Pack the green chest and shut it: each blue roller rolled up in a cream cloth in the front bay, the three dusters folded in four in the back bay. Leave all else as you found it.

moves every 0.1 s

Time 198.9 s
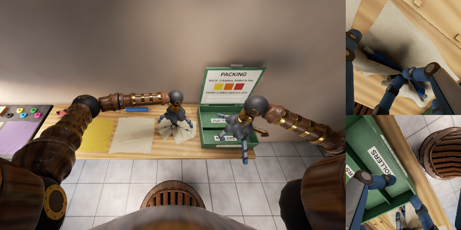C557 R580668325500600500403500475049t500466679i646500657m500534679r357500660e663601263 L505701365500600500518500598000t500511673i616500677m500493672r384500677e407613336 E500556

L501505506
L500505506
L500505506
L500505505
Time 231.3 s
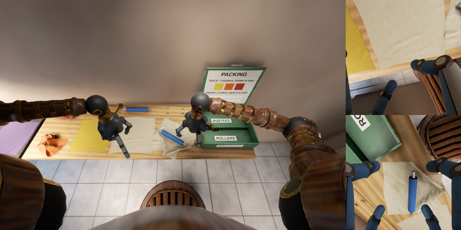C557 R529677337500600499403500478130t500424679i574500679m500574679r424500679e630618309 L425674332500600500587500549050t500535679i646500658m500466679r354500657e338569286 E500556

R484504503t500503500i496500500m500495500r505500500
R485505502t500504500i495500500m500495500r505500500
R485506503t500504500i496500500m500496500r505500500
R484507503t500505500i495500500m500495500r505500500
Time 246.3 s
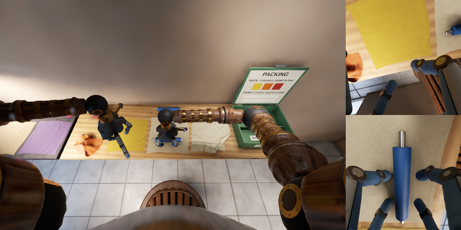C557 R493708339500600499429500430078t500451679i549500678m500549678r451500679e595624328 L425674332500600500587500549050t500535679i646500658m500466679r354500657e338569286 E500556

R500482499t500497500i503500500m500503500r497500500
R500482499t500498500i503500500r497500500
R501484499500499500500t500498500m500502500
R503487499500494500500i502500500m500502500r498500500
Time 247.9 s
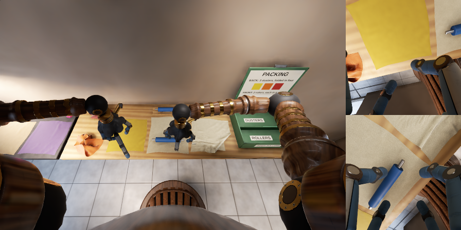C557 R512690332500600500483500401095t500443679i557500679m500557679r443500679e615604330 L425674332500600500587500549050t500535679i646500658m500466679r354500657e338569286 E500556

R521495493500486500500t500498500i502500500m500502500r498500500
R519496493499486500500m500501500
R517497494500486500500i502500500m500502500r498500500
R515498495500486500500t500499500
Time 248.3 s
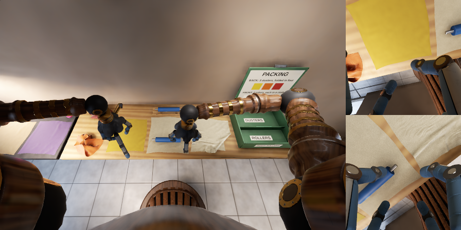C557 R520689330500600500505500400098t500441679i559500679m500559679r441500679e622597329 L425674332500600500587500549050t500535679i646500658m500466679r354500657e338569286 E500556

R513498495500488500500
R507498497500493499500
hold
R501500499499500500500
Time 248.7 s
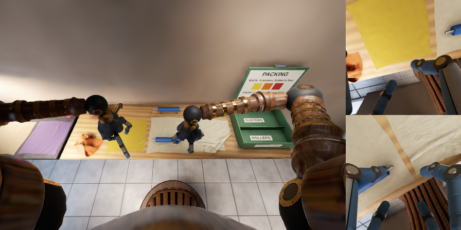C557 R523688329501600500517500401100t500440679i559500679m500560679r441500679e624594329 L425674332500600500587500549050t500535679i646500658m500466679r354500657e338569286 E500556

hold
hold
Ri501500500r499500500
Rt500493502i512500502m500507502r487500502
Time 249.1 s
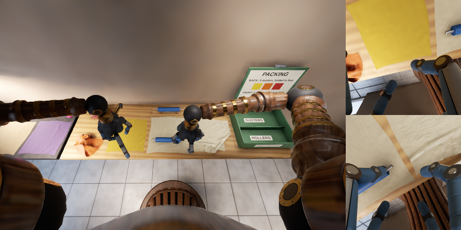C557 R523688329500600499517499401100t500440679i560500679m500560679r440500679e624594328 L425674332500600500587500549050t500535679i646500658m500466679r354500657e338569286 E500556

Rt500478504i537500502m500523504r463500501
Rt500463502i566500491m500539502r436500492
Rt500459498i572500477m500541498r428500477
Ri549500478m500529496r450500478
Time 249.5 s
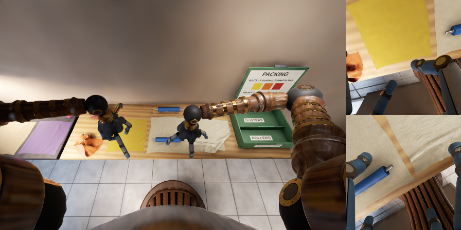C557 R523688329500600499516499401183t500398681i631500669m500601681r369500669e624594328 L425674332500600500587500549050t500535679i646500658m500466679r354500657e338569286 E500556

Ri521500486r479500486
Rt500495499i508500493r492500493
Rt500498499r496500496
Rt500502500m500498500r497500497
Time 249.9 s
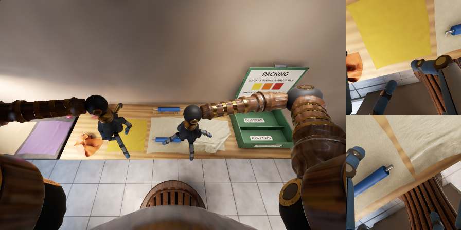C557 R523688329500600499516499401195t500390679i645500658m500609679r359500662e624594328 L425674332500600500587500549050t500535679i646500658m500466679r354500657e338569286 E500556

R500500499500498500500t500503500r497500497 L502499499
R501500499500496500500t500503500r495500496 L503499499500499500500
R501499499501496500500m500498501 L503499499
R501499498501496500500t500507502i496500503m500489503r497500497 L503500498500499500500
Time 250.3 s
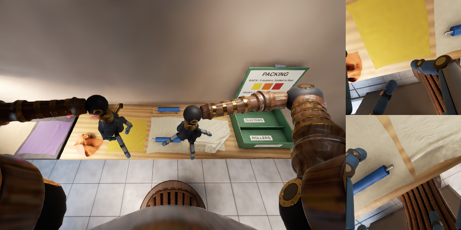C557 R523688329501600500521500402193t500394679i645500658m500606680r357500660e624593329 L426674332500600500586500550050t500535679i646500658m500466679r354500657e338569286 E500556

R501500498500496500500t500504500i501500500m500496500r496500496 L504500498500499500500
R501500498500496500500 L504500498500499500500
R501500499500496500500t500501499m500501498 L505500499500499500500
R501499499500495500500t500502499m500499499 L505500499500499500500
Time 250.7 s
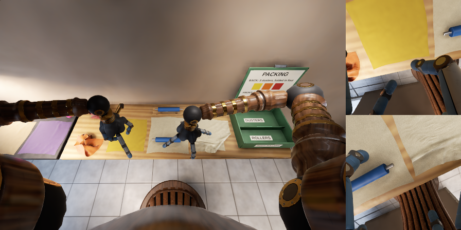C557 R523688329501600499528499404184t500398679i646500657m500602679r358500662e623592330 L427674331501600500586500552050t500535679i646500658m500466679r354500657e338570287 E500556

R501499499500496501500t500503499m500497499 L505500498500499500500
R501500498500496501500t500504500m500496500 L505501498501499500500
R501500498500496500500t500504500m500496500 L505501498501499500500
R500500498500496500500t500506500m500496500 L505501498500499500500
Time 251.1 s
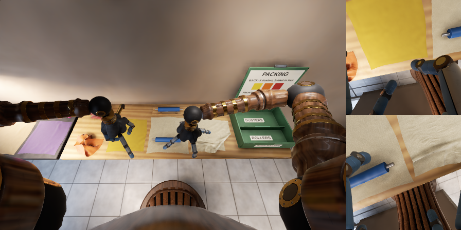C557 R523688328500600499534499406174t500403679i646500657m500597679r358500661e623591330 L429675331501600501585499553050t500535679i646500658m500466679r354500657e339571288 E500556

R500500498500496500500t500502500m500496500 L506501498500499500500
R501500498500496500500t500504500m500496500 L506501498500499500500
R501500498500496500500t500501500m500496500 L506501498500499500500
R501500498500496500500t500504500m500496500 L507501498500499500500m500501500
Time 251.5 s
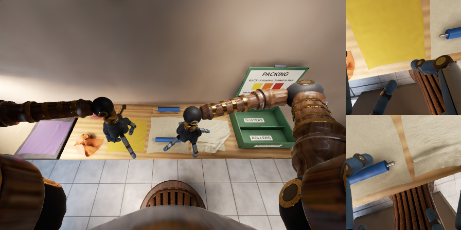C557 R523689328501600499540499408165t500407679i646500657m500592679r358500661e623590331 L431676331501600500584499554050t500535679i646500658m500466679r354500657e340573290 E500556

R501501498500496500500t500507500m500496500 L507502498500499501500t500499500
R501501498500496500500t500505500m500496500 L507502498500499501500
R501500499500496500500t500507500m500495500 L507502498500499500500
R501500499500496500500t500507500m500493500 L507502498
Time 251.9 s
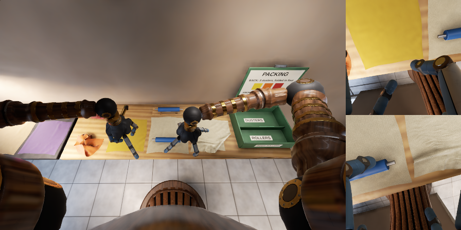C557 R523689328501600499545499411153t500415679i646500657m500587679r358500661e622589331 L434677330500600500583500556048t500534679i646500658m500466679r354500657e341575292 E500556

R500500498500496500500m500495500 L507502498500499500500
R500500498500496501500t500506500m500495500 L507502498500498500500
R500501498500496501500t500504500m500495500 L508502498
R501501498500496500500t500501500m500495500 L508502498
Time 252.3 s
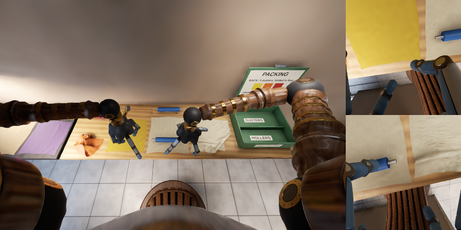C557 R523690327500600499551499414139t500422679i646500657m500581679r358500661e622588332 L437678330500600500582500557048t500534679i646500658m500466679r354500657e343577295 E500556

R501500498501496500500m500495500 L508502498500499500500
R500500498501496500500t500503500m500495500 L507503498
R500501498500496500500t500502500m500495500 L507503498501499500500
R500501498500496500500t500505500m500495500 L508503498501499500500
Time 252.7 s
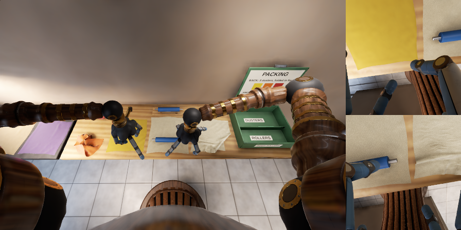C557 R523690327500600500556499417132t500424679i646500657m500575679r358500661e621587333 L440680329500600501581499559048t500534679i646500658m500466679r354500657e345580297 E500556

R501501498500496500500t500508500m500495500 L509503497500499500500
R501501498500496500500t500505500m500495500 L508503497500499500500
R500501498500496500500t500504500m500495500 L508503498500499500500
R500501498500496500500t500505500m500495500 L508504498500499500500
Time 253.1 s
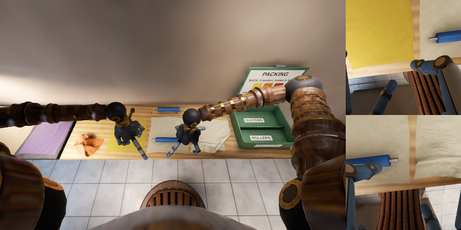C557 R522691326501600500561499421120t500430679i646500657m500570679r358500661e620587333 L443681329500600500580499560048t500534679i646500658m500466679r354500657e347583299 E500556

R500501498500496500500m500495500 L508504498500499500500
R500501498500496500500t500505500m500495500 L508504497500499500500
R500501498500496501500t500505500m500495500 L508503497500499500500
R501501498500496501500t500505500m500495500 L508503498500499500500m500501500
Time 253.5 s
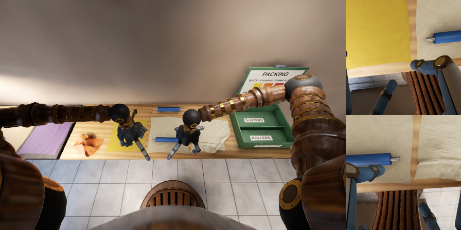C557 R522691326500600499566500425108t500437679i646500657m500564679r358500661e620586334 L446683328500600500579500561048t500534679i646500658m500466679r354500657e349586301 E500556

R501501498500495500500t500505500m500495500 L508504498t500497499i499500501m500505498r501500502
R500501498500496500500t500505500m500495500 L508504498500499500500t500499500i500500499m500501500r499500500
R500501498500496500500t500505500m500495500 L508504498
R500501498500496500500t500505500m500495500 L508504498501499500500
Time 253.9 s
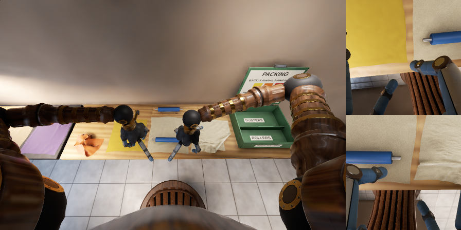C557 R522692325500600499571499430096t500443679i646500657m500558679r358500661e619585334 L450685327500600500578500562045t500532678i642500661m500468679r354500658e351589304 E500556

R500501498500496500500t500505500m500495500 L508504498501498500500i503500497
R500502498500496500500t500505500m500495500 L508504497i503500497
R500502498500496500500t500505500m500495500 L508505497500499500500i503500497
R500502498500496500500t500505500m500495500 L508505498
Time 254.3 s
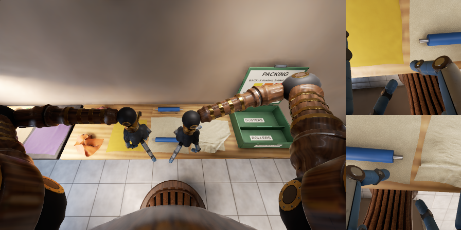C557 R522693325501600499575499434084t500449679i646500657m500553679r358500661e618585335 L453688327501600500577499564045t500532679i640500663m500468679r355500659e353592305 E500556

R500502499t500504500m500495500 L508505498i503500497
R500503499t500505500m500495500 L508507497i506500494
R500505498m500495500 L509509497
R499507497t500504499i499500501m500494499r496500497 L510510498i507500494
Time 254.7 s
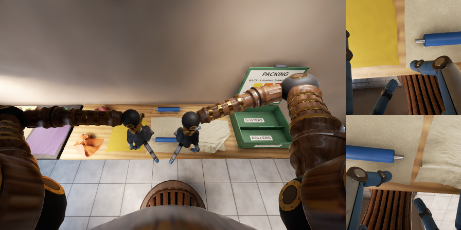C557 R521695325501600499576499435072t500455679i646500657m500547679r358500661e617586335 L456691326500600500577499564045t500532679i640500663m500468679r355500659e356595308 E500556

R499508498t500510496i496500504m500485495r499500499 L510511498
R499509498t500505500i500499500m500496500r496500496 L511513497i503500497
R499510498i501500499m500498501 L511514497i503500497e510516503
R499510497t500498501i502500498m500501501r498500498 L510514497i503500497
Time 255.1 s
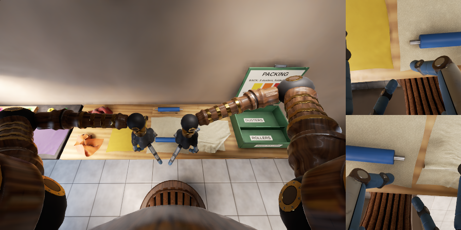C557 R521699324501600499576499435060t500460678i644500659m500540678r355500658e616589335 L461697325500600500577500564045t500532679i642500661m500468679r355500659e360601309 E500556

R499510498t500507497i499500501m500488496r504500504 L510513497
R499510498t500504501i502500498m500497501r499500500 L509512497
R499509498t500502502m500499502 L508512497i505500496
R499508498t500500502m500501503 L508511498
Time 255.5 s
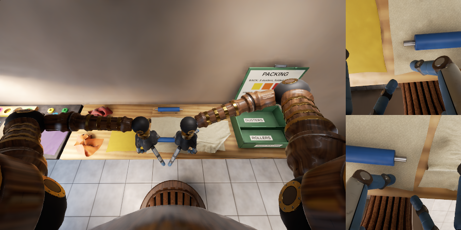C557 R520704324501600499576499435053t500464679i644500660m500536679r355500659e615592335 L465703325500600500577500564045t500532679i645500659m500468679r355500659e364606311 E500556

R500506498t500501500m500499500 L506508498i502500498
R500504498t500507497i501500499m500491496r501500500 L505506498
R500502499t500502500i502500498m500497500r499500499
Rt500504499i502500498m500494498r499500499
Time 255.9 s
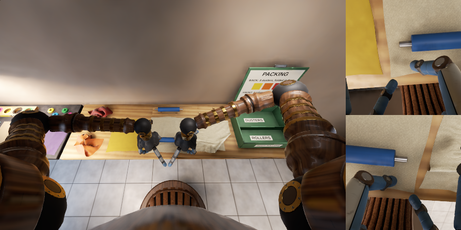C557 R520706323501600499576499435044t500468678i643500661m500531678r358500661e614593335 L466705324500600500577499564045t500532679i646500658m500468679r355500659e366608311 E500556

Rt500509496i499500501m500486494r500501500
Rt500501500i503500497m500498500r497500497
Rt500505498i501500499m500493497r499500499
Rt500494503i505500496m500509504r495500496
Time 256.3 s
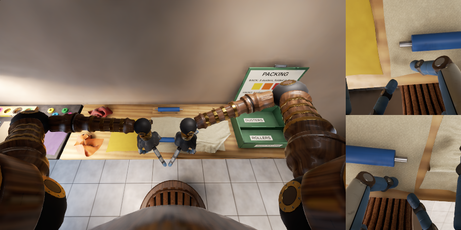C557 R520706323501600499576499435031t500473676i641500662m500524675r359500662e614593335 L466705324500600501577499564045t500533679i646500658m500468679r355500659e366608311 E500556

Rm500508503
R500499499i504500496m500508504
hold
hold
hold
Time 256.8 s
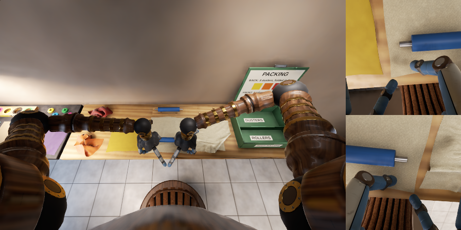C557 R520705323501600499576499435045t500468679i646500658m500532679r354500658e614593335 L466705324500600501577499564045t500532679i646500658m500468679r355500659e366608311 E500556

R500504500 L500504500
R500508501 L500508500
R499509500 L501509500
R499509500 L501509500
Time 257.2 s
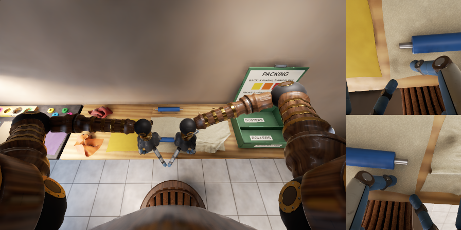C557 R519708324501600499576499435045t500468679i646500657m500532679r354500658e613595335 L466708325501600500577499564045t500533679i646500658m500468679r355500659e367609311 E500556

R500508500 L500508499
R501506499 L500505499
R500503498 L500503499
R500502499 L501502499
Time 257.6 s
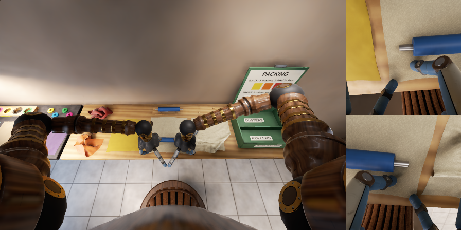C557 R519711324501600499576499435045t500468678i646500657m500532679r354500658e613597334 L466711325500600500577499564045t500533679i646500658m500468678r355500659e367610311 E500556

Rt500501500m500499500 L501502499t500499500m500500501r499500499
Rt500503499i499500501m500494498r501500501 Lt500496499i498500502m500506498r500500499
Rt500507497i494500505m500488495r505500504 Lt500491496i493500506m500513494r504500503
Rt500510496i492500506m500484493r507500506 Lt500488495m500517492r507500506
